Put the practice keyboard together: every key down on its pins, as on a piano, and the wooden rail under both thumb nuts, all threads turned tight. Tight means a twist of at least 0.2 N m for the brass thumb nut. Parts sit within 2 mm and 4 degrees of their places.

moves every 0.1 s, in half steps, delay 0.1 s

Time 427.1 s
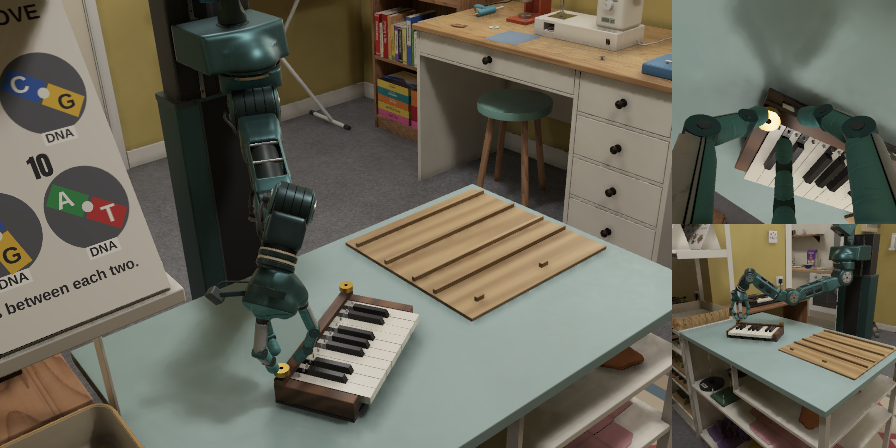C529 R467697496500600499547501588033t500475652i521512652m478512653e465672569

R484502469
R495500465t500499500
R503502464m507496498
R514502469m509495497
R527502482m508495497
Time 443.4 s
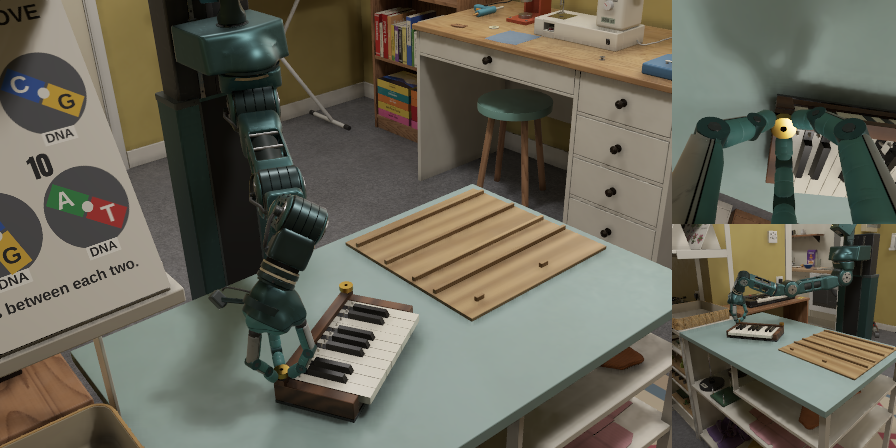C529 R469699492500600500576500565019t500482652i515509652m484509651e469656566

hold
Rt500521488i475485482m525485483
Rt500510495i487492493m513492493
Rt500499500i500500501m501500500
Ri501500500m499500500
Rt500499500i501501500m499501500
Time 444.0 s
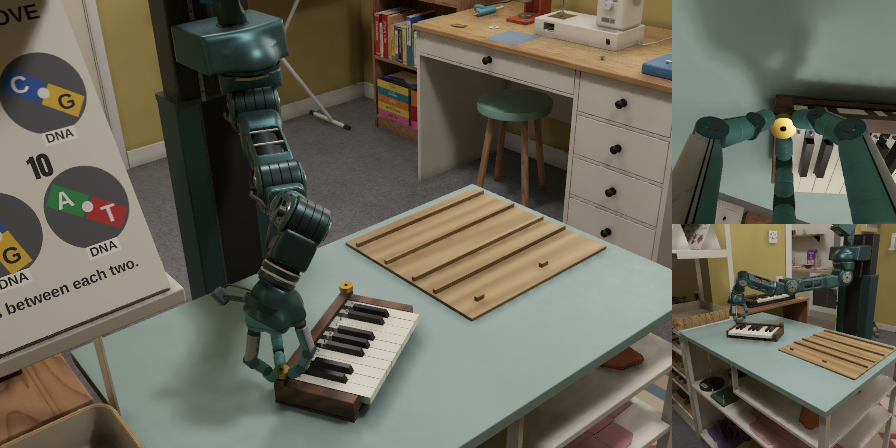C529 R469699492500600500577500564022t500480652i516509653m483510652e469656566

R500502500t500499499i501501499m499501499
Rt500498499i502501499m498501499
hold
Rt500499500
R500502500500480500500t500499501i502501501m499500501
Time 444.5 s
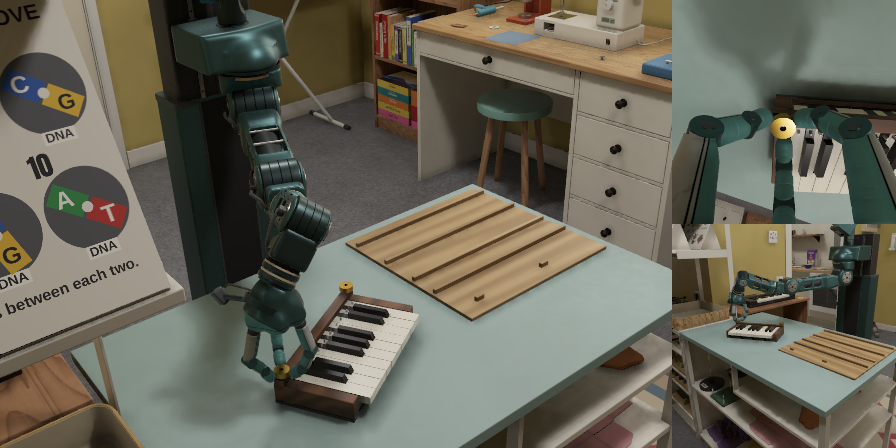C529 R469699492500600500577500564027t500478651i518510652m481511651e469656566

R500502500500448500500i502501501
R500504500500424500500t500499501m499501501
R500502500500408500500
R500502500500404498500t500502500i498499500m502499500
R498502500498434498500t500505500i496498500m504498500
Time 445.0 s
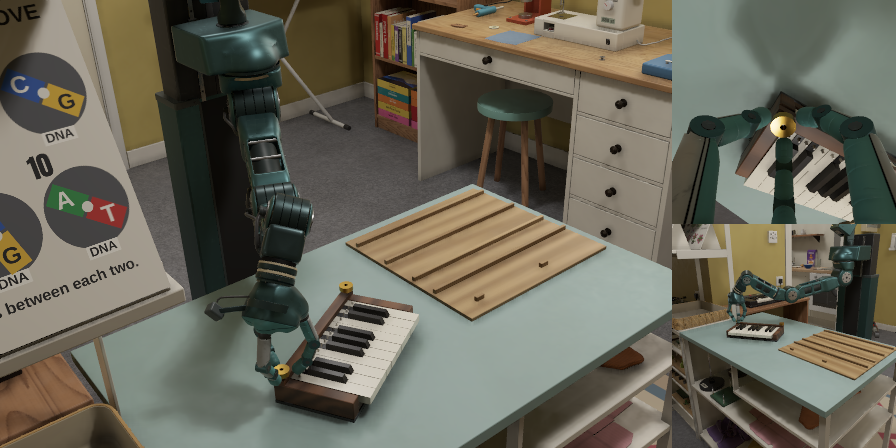C529 R470699492500600500523500597029t500477652i520511652m480512652e464670568

R498502500498474500500t500505500
R500502500500496500500t500505500i496497500m504498500
Rt500504498i495497498m504497498
Rt500513494i484491491m515491492
Rt500521488i474485482m525486483
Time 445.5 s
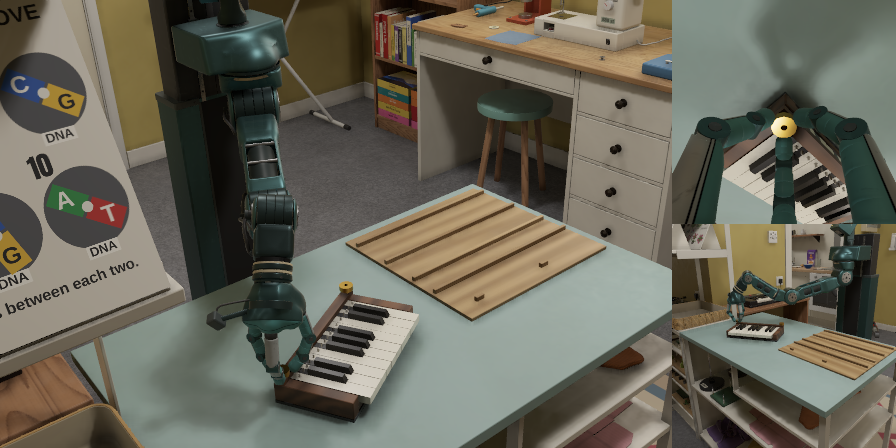C529 R469699492500600500511500599021t500481652i516510653m483510652e463671568

Rt500523487i472484480m527484481
hold
hold
R502500502500506500500
R502500502500544500500
R502500502500578500500
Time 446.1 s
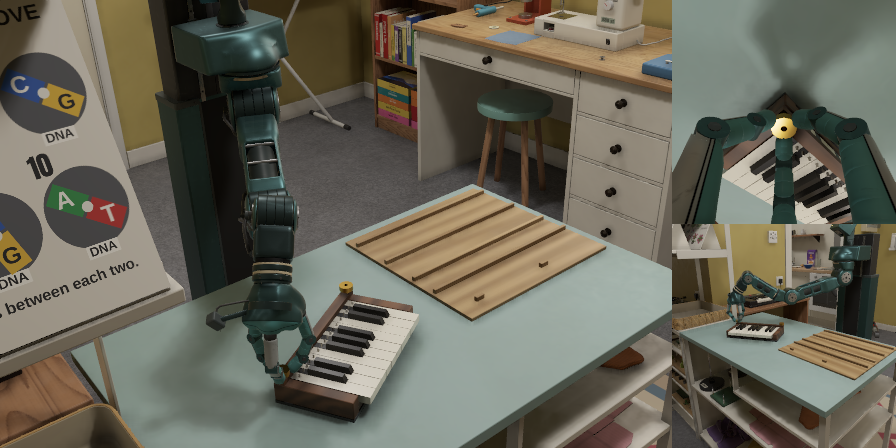C529 R469699492500600500522500597019t500482652i515509652m484509651e464671568

R502500500500564500500
R500500500500528500500
hold
hold
R500500502500502502500
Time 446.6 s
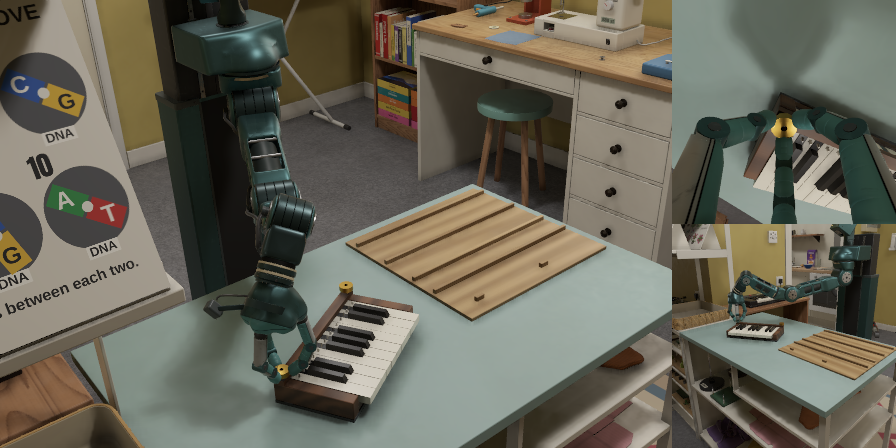C529 R469699492501600500548500588019t500482652i515509651m485509651e466667567

hold
R500500500500520500500
R500500500500552498500
R500500502500570500500
R500500502500550502500
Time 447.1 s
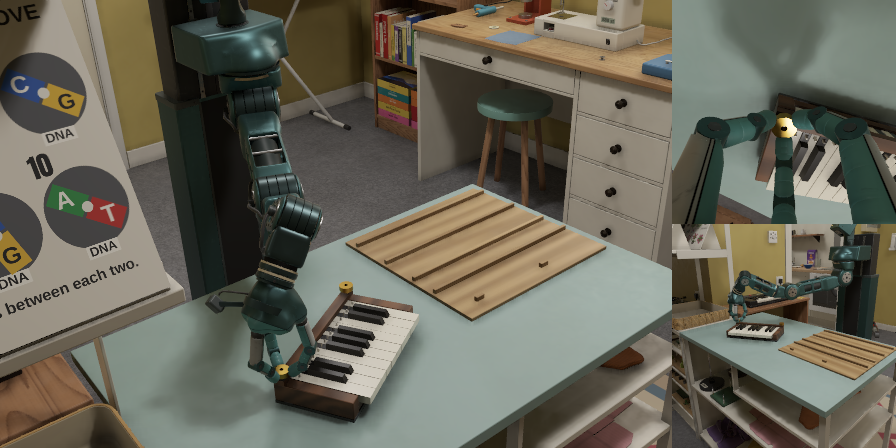C529 R469699492501600500571500570019t500482652i515509651m485509651e468659567

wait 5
R500500502
hold
hold
Rt500515492i480489488m519489489
Rt500505498i494496497m506497497
Rt500499500i501500500m499500500
R500500502t500499500i501501500
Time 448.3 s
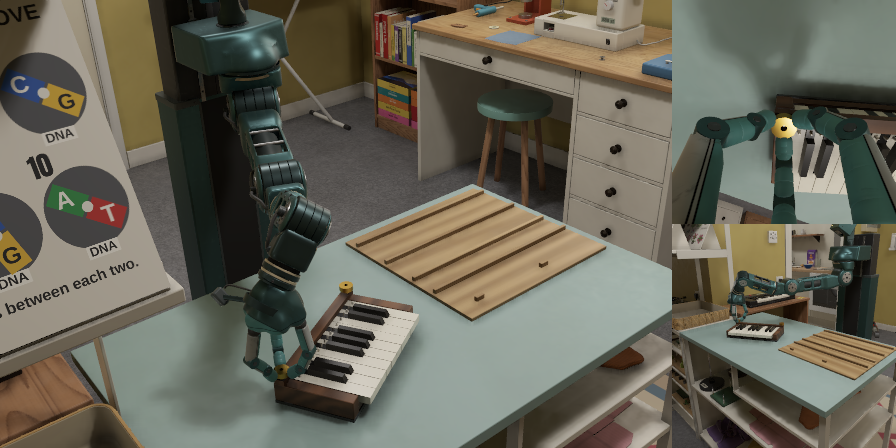C529 R469699492500600500576500565020t500481652i516509652m484509652e469656566

Rt500499500i501501500m499501500
Rt500498500i502501500m499501500
Rt500498499i502501499m498501499
Rt500498499i502501500
hold
Rt500499501i502501501m499501501
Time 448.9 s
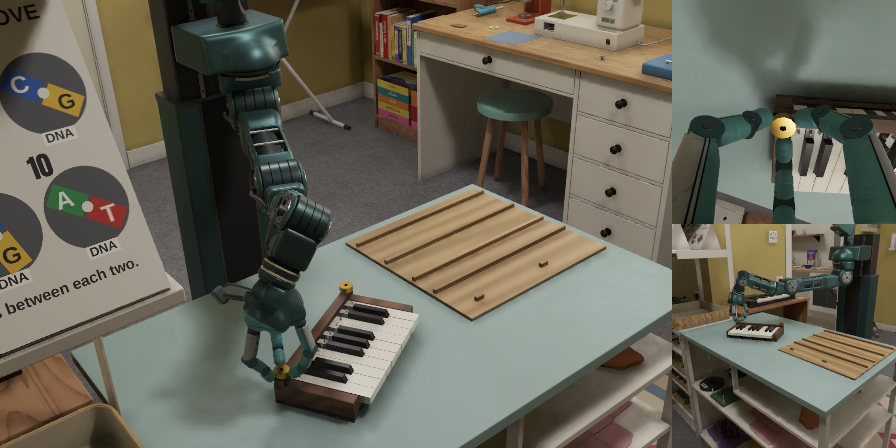C529 R469699492500600500577500564028t500477651i519511652m481511651e469656566

R502500500t500499501m498501501
R500496500t500499501
R500490500t500499500i501501500
R500484500t500499500
R500480500
hold
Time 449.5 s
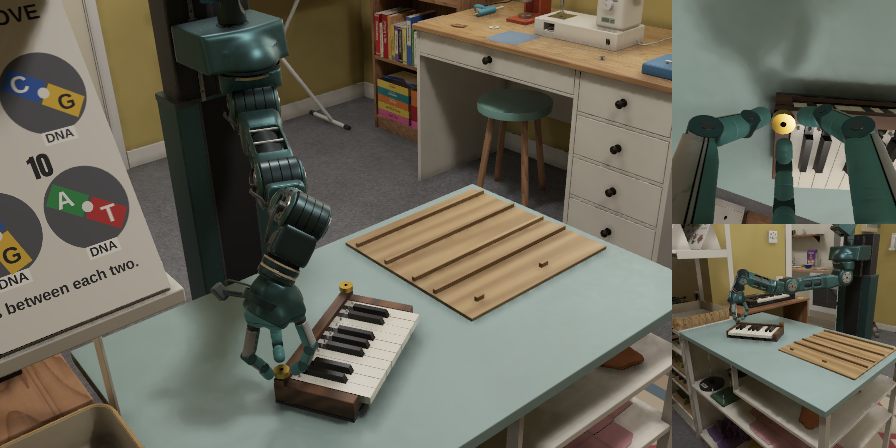C529 R469696492500600500577500564032t500476652i521512652m479512652e469654566

R500496502
hold
hold
R500488500t500496500i504502500m496502500
R500470504t500491500i508505500m491505500
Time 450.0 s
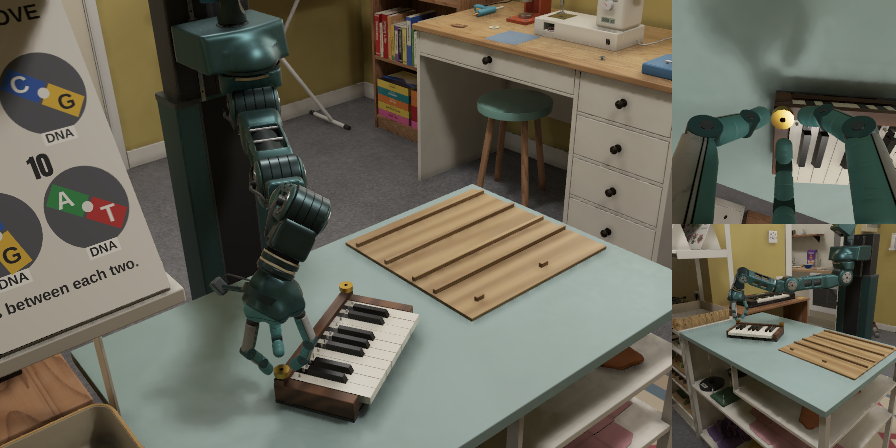C529 R469695492500600500577500564032t500475652i521512652m479512652e469653566

R499452512t500486500i513507500m487507500
R498446522t500486500i513507500m487507500
R498444530
R495446536t500495500
R495454538
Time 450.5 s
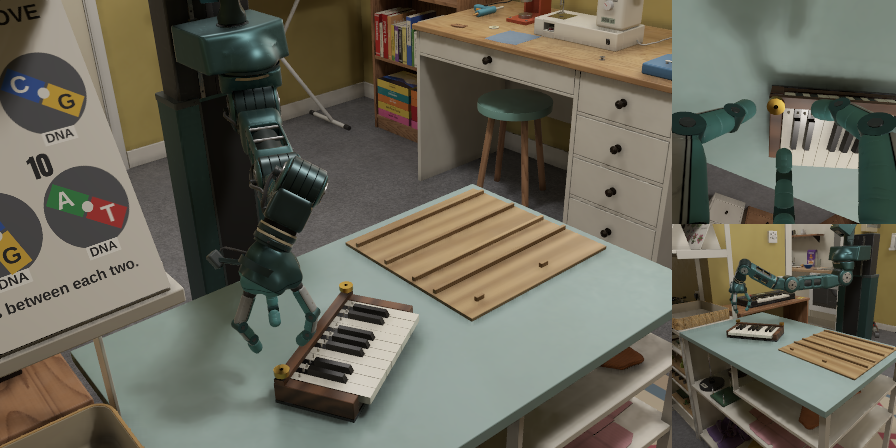C529 R469682497500600499577500564066t500459652i536521652m464521652e470654566

R495462536
R498474530
R498482522
R499492514
hold
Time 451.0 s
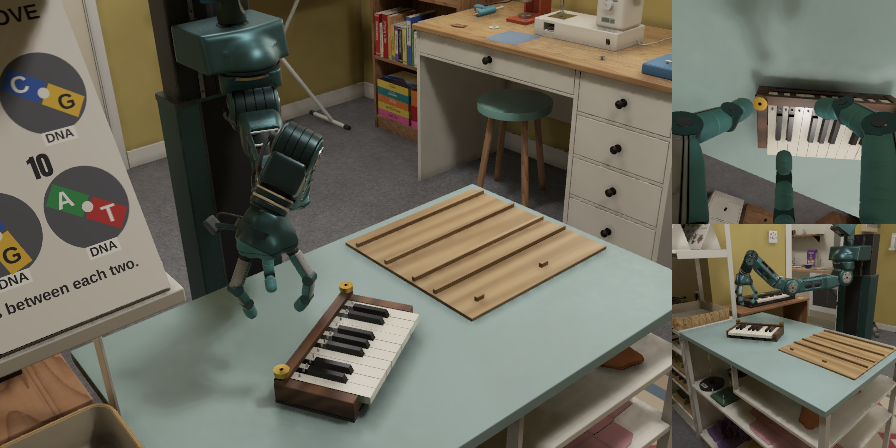C529 R468674504500600499577500564068t500458652i537521652m463521652e470657567

hold
hold
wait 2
R498502498
hold
hold
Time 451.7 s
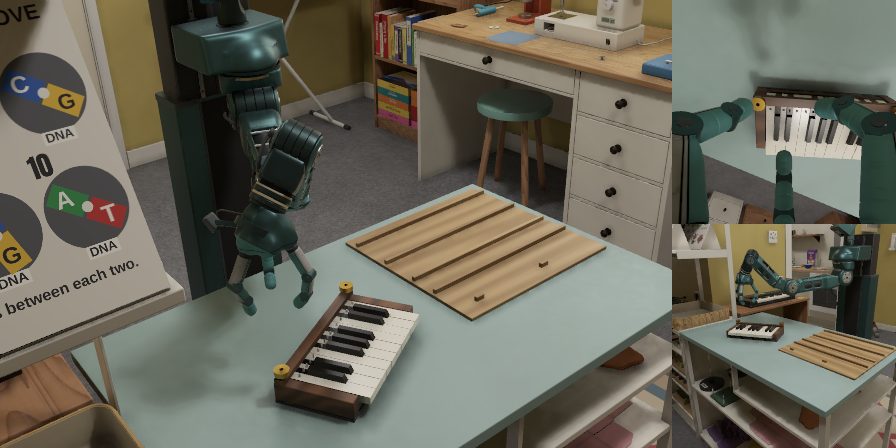C529 R468674504500600500577500564068t500458652i537521652m463521652e470657567

hold
hold
hold
hold
hold
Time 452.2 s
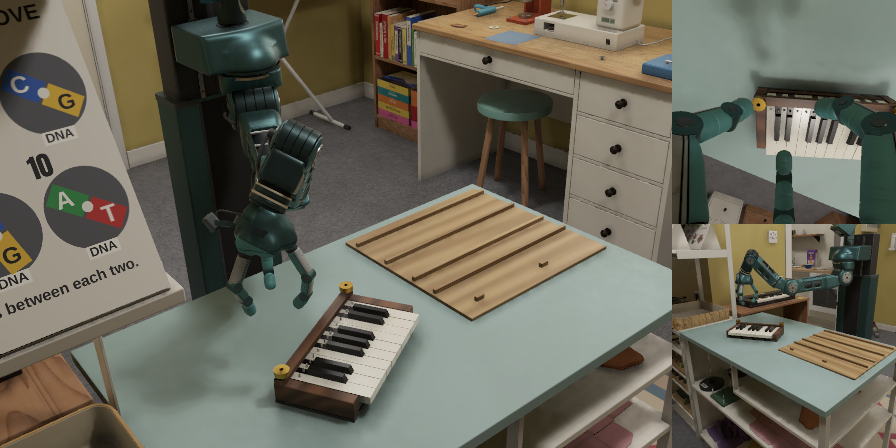C529 R468674504500600500577500564068t500458652i537521652m463521652e470657567

hold
hold
hold
hold
hold
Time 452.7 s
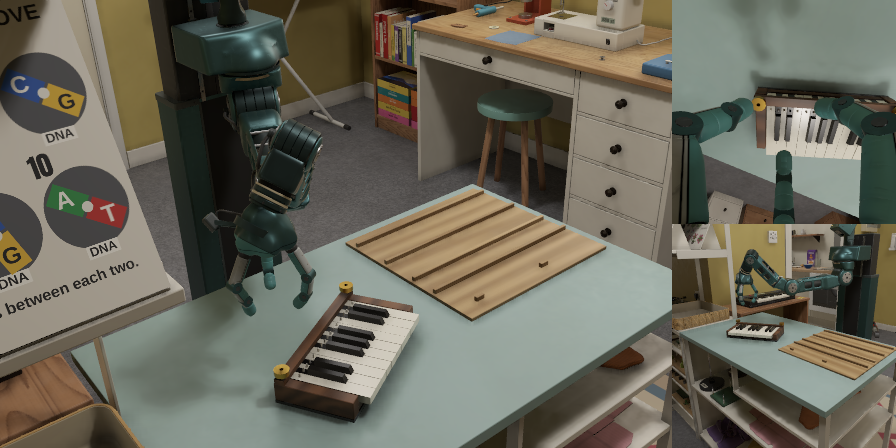C529 R468674504500600500577500564068t500458652i537521652m463521652e470657567

done
